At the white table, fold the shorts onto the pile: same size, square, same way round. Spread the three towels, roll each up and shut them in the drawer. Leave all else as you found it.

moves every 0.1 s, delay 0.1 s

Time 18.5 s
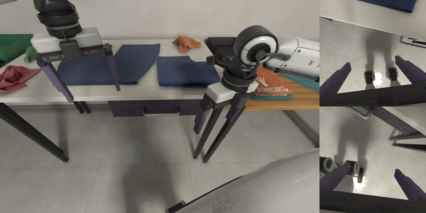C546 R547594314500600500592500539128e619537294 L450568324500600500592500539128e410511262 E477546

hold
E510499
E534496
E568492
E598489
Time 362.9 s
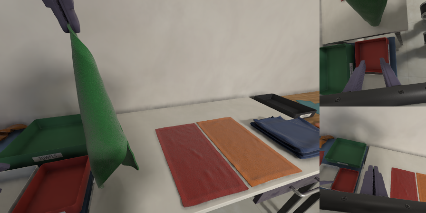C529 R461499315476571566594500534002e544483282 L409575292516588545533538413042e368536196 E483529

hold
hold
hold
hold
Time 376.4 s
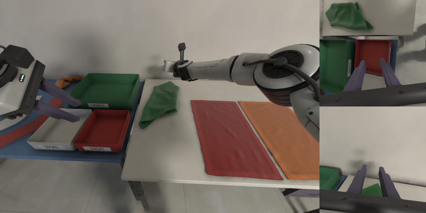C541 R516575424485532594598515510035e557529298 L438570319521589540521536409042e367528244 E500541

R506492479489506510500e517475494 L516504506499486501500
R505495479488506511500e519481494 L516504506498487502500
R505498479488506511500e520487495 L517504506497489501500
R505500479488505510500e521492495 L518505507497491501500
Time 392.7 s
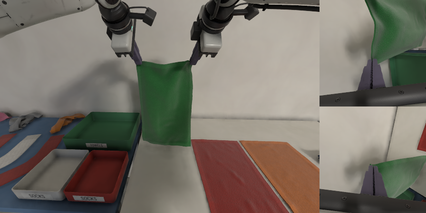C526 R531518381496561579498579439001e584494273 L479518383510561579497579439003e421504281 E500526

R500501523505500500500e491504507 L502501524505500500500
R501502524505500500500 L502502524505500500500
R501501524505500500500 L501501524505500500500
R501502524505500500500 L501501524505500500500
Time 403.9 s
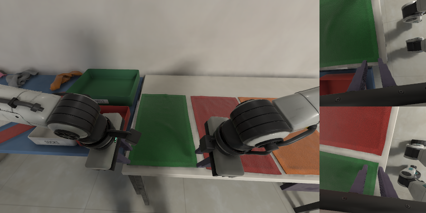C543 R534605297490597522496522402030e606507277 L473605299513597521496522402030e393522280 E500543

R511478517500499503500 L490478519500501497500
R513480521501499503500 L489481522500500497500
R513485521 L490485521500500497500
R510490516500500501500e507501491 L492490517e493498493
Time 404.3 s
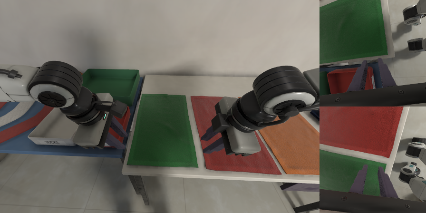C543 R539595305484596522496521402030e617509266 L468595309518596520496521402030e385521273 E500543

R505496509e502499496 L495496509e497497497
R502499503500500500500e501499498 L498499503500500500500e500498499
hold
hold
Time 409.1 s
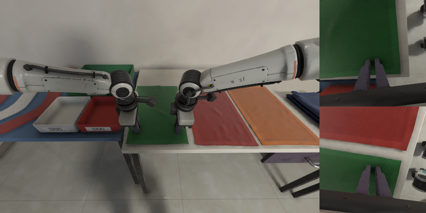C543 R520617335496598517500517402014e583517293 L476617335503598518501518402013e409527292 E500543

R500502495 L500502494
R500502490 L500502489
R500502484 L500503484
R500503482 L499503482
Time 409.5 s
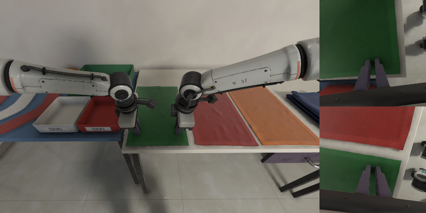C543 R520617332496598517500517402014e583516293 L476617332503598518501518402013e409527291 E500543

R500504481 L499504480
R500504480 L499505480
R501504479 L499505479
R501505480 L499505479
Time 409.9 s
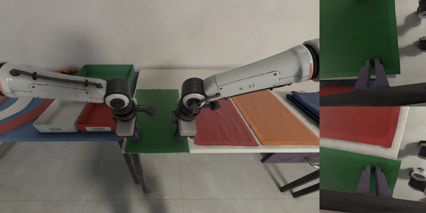C543 R519617324496598518500518402013e584515292 L476617324503598519501519402013e406526290 E500543

R501505481 L499505481
R501505485 L499506486
hold
L499506496
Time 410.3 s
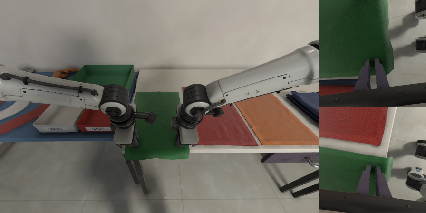C543 R519617318496598518500518402013e585513291 L476617318503598519501519402013e405526290 E500543

hold
hold
hold
hold
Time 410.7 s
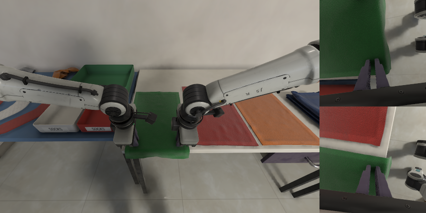C543 R519617318496598518500518402013e585513291 L476617318503598518501518402013e405526289 E500543

hold
hold
hold
hold
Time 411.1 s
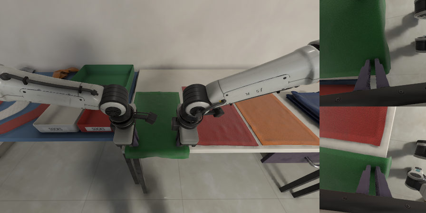C543 R519617318496598518500518402013e585513291 L476617318503598518501518402013e405526289 E500543

hold
hold
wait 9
R501498498499500500509 L499498497499501500509
R502489497499500501523 L498489497498501499523
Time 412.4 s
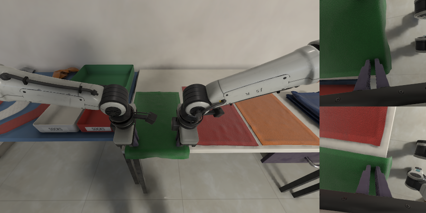C543 R520617318496598518500518402013e585513291 L476617318503598518501518402013e405526289 E500543

R503479499 L497478498499500498500
R504472499500500502540 L496471498499500497540
R505471498500499503540 L494471498499501497540e486486488
R508473498500499503540 L491473498500501497540
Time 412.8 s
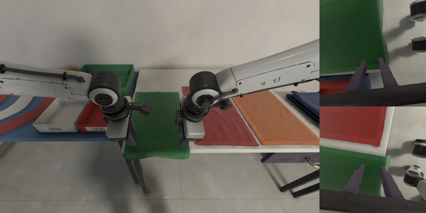C543 R521608317493598517500517401056e590510288 L474607317507598516500516401045e401523286 E500543

R510473497500499504540 L487474497500501497540
R511475496499500504539e522492483 L485475496500501496540
R509481497499500503500 L487480497500500496530
R507487497500499502500 L489487498499500498500
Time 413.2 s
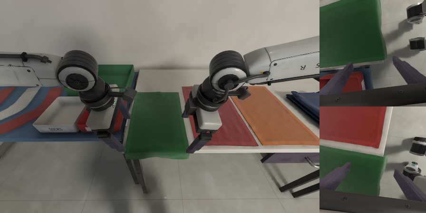C543 R526596316487598517500517401124e601506280 L468596315513598517500517401124e390519277 E500543

R504493499 L494494499
R502498500 L498498500500500500500
hold
R500501500
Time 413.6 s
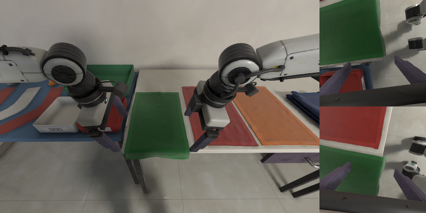C543 R527594315486598517501517401124e603506278 L467594315514598516500516401124e388519275 E500543

hold
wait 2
L502502502500498498500
L506504505501495495500
L509506509502492492500
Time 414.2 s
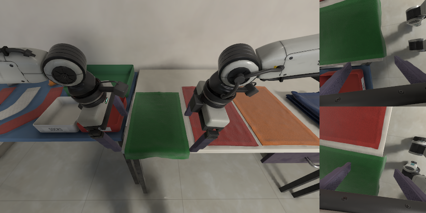C543 R527594315486598517501517401124e603506278 L467594316516597517503516401124e388519275 E500543

L513507512502489489500
L516508516502485485500e493519498
L518508519503482482500e490524496
L518507520502480479500e488525493
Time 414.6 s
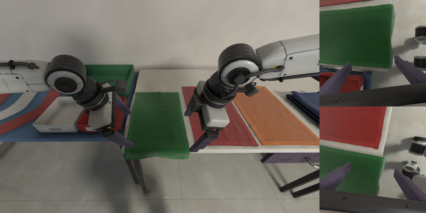C543 R527594315486598517501517401124e603506278 L474598323532591526529517406124e385527274 E500543

L518506521501479476500e488526491
L517504521500478473500e488529489
L515502519498477471500
L511500517496477469500
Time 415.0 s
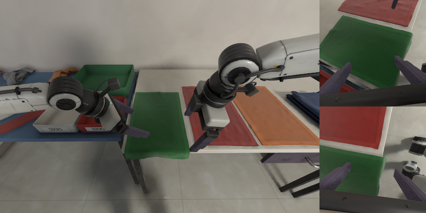C543 R527594315486598517501517401124e603506278 L481600330551578537558502418124e381536272 E500543

L507498513495479468500
L504495507494482467500
L501494500492484467500e486523474
L497494493490487467500e487518473
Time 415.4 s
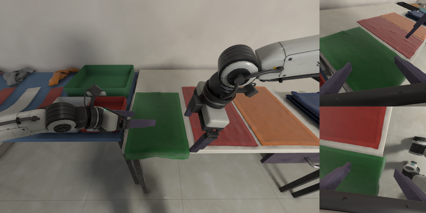C543 R527594315486598517501517401124e603506278 L484599335571549551570458443124e374550260 E500543

L496494485489492468500e488515472
L495494478488496470500e490512472
L494494472487499473500e491509473
L495496465485502475500e491506473
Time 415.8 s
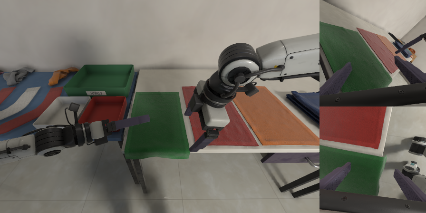C543 R527594315486598517501517401124e603505278 L482596328582526552551425457124e370554251 E500543

L495498460484505478500e492502475
L495498457485507480500e493499478
L496499455485509483500e494497481
L496499456485510486500e495497482
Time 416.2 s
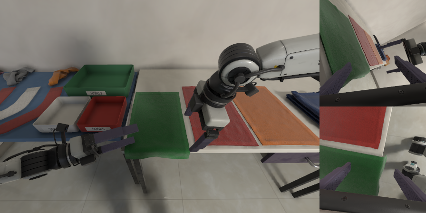C543 R527594315486598517501517401124e603505278 L479595310591509541521406474124e367555240 E500543

L496500459486510489500e496495486
L497501464487509492500e497495489
L497500470489508494500e498496491
L497500476492507496500e499497494
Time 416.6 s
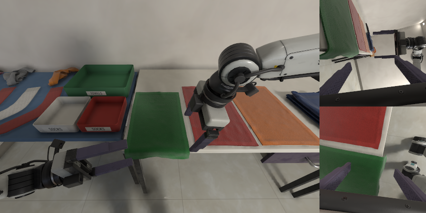C543 R527594315486598517501517401124e603506278 L477595291597501526503400495124e365553232 E500543

L498500484495505497500
L499500492497503499500
hold
hold
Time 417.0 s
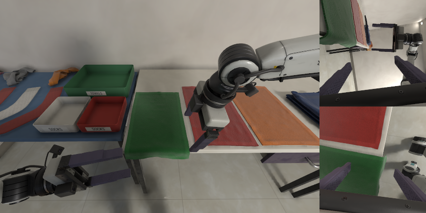C543 R527594315486598517501517401124e603506278 L477595287598500521500400500124e365552231 E500543

hold
hold
hold
L500500501
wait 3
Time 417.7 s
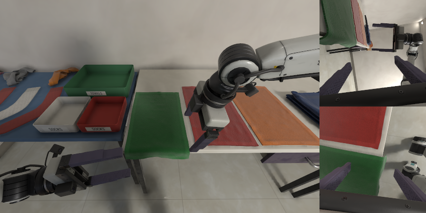C543 R527594315486598517501517401124e603506278 L477595287598500521500400500124e365552232 E500543

hold
R499502497498502501500
R496505492495505503500
R493508486492509506500
R490511479488513508500e509516502
R487512472483518510500e510521503
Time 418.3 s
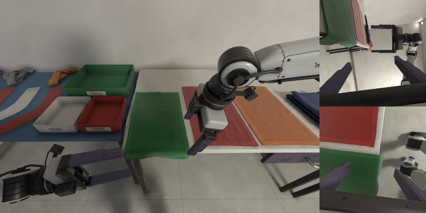C543 R525596312483598511493510401124e604507279 L477595287598500521500400500124e365552232 E500543

R484512467479522511500e510524503
R481511464475525512500e514528501
R480508460471529512500e515532499
R479503459466532511500e517535496
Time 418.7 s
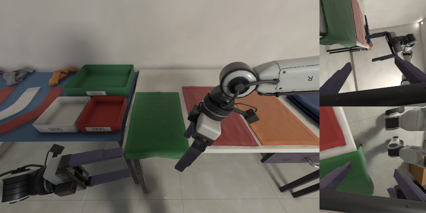C543 R519601298468594489463477410124e608518280 L477595287598500521500400500124e365552232 E500543

R478498459462534509500e518536493
R478493463458536507500e518537490
R480488467454537505500e519538486 L500500500
R483484473450537503500e518536482
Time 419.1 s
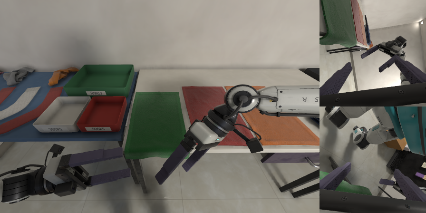C543 R508600279440570462433430476124e617537275 L477595287598500521500400500124e365552232 E500543

R486481480447536502500e519534477
R489480487444534500500e517533475
R494481495442532499500e515529473
R498483503441530498500e515525470
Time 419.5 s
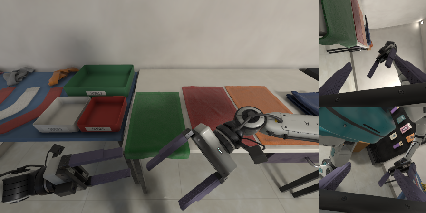C543 R503593271419539457442441556124e623548268 L477595287598500521500400500124e365552232 E500543

R503487508441527498500e514520469
R507491512442524499500e513515469
R511496516444522499500e511511470
R514501517446520500500e510506472
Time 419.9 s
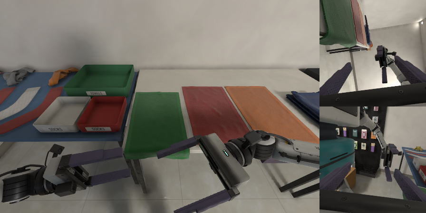C543 R505587275403507477479527594124e631558251 L477595287598500521500400500124e365552232 E500543

R516505516449518501500e508503474
R517508516454515502500e507501477
R517509514458513502500e506499479
R516511512463512502500e505497482
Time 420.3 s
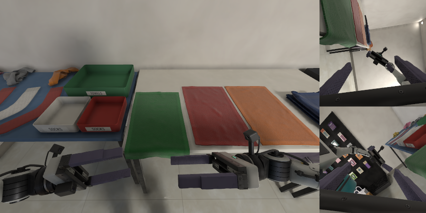C543 R512589283400498501499585553124e634558241 L477595287598500521500400500124e365552232 E500543

R515511509468511502500e505495484
R513510508474509502500e504495488
R510508506480506502500e502498491
R507506504486504502500
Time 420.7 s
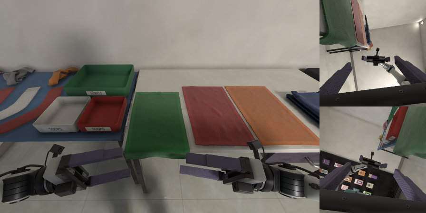C543 R517593286401499516501599514124e636556236 L477595287598500521500400500124e365552232 E500543

R505504502492503501500
hold
hold
hold
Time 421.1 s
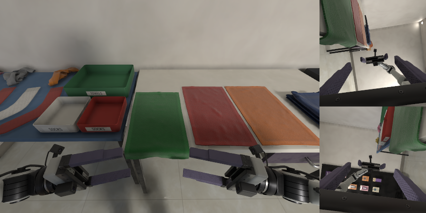C543 R520595287402500521500600500124e636556234 L477595287598500521500400500124e365552232 E500543

R498506503 L502506503
R496512506 L504512506
R494518509 L506517510500500499500
R493521511 L507520511
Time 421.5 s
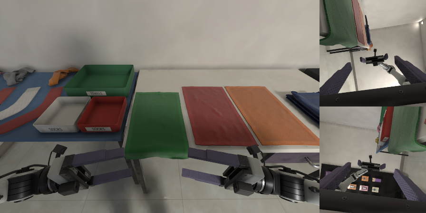C543 R519598289402500520500600500124e635558236 L478598288598500521500400500124e365555233 E500543

R492522512 L508522512
R492522512 L508522512
R492522512 L507522512
R493521512 L507521511
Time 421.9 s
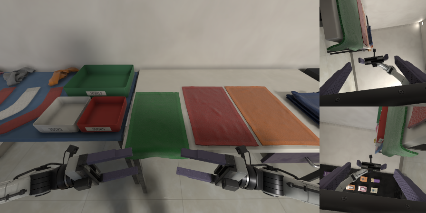C543 R515607294402500520500600500124e631566241 L481607294598499521499400500124e369564239 E500543

R494517510 L506518509
R496512507 L504513507
R498507503
L501502501
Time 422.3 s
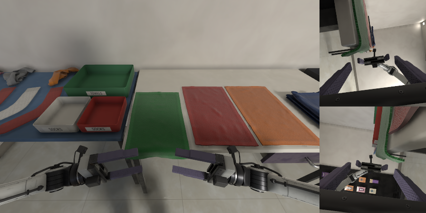C543 R513615298402500520500600500124e627573245 L484615298598499521499400500124e373570243 E500543

L500500500
hold
hold
hold
R501496510500500500503 L499497510500500500503
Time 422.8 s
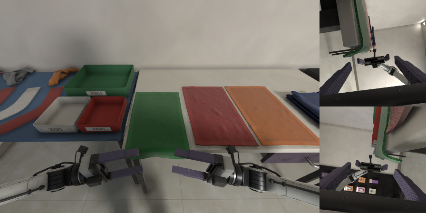C543 R513615298402500520500600500124e627573245 L484615298598500521500400500124e373570243 E500543

R501493520 L499494520
R501494524 L499495523
R500497520 L500497520
R500497511 L500497511
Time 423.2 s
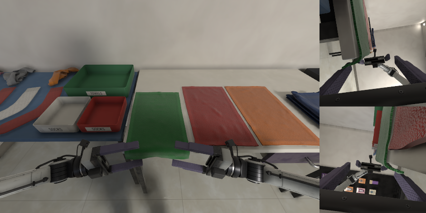C543 R513613305402500520500600500127e626573248 L483613304598500521500400500124e374570246 E500543

R500496503 L500496503
R500494498 L500494498
R500493497 L500492497
R500491496 L500491496
